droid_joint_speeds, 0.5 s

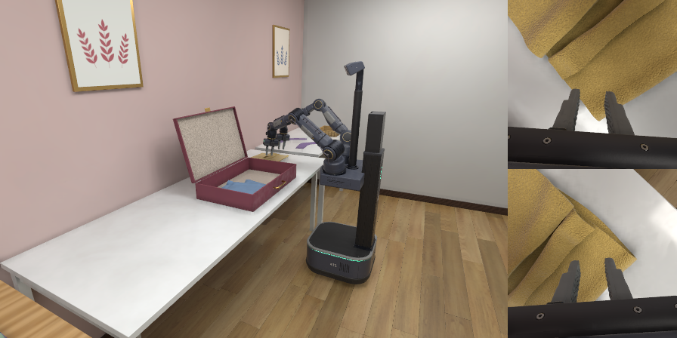R joints -10 46 -9 73 -17 55 59, 607 -189 862, 14 0 -99, -72 -68 -10, 30. L joints -18 57 4 64 -29 62 -13, 613 31 864, 15 0 -99, -72 -68 -11, 30. Torso joints 443. Base. Camera -423 2139 1501, 46 -83 -31, -88 -48 -2

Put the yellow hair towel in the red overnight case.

[-0.10, -0.06, -0.17, 0.17, 0.12, -0.10, 0.58, 0.73, 0.07, -0.07, 0.11, 0.18, -0.11, -0.05, -0.54, 0.72, 0.000, 0.000, 0.000, 0.000]
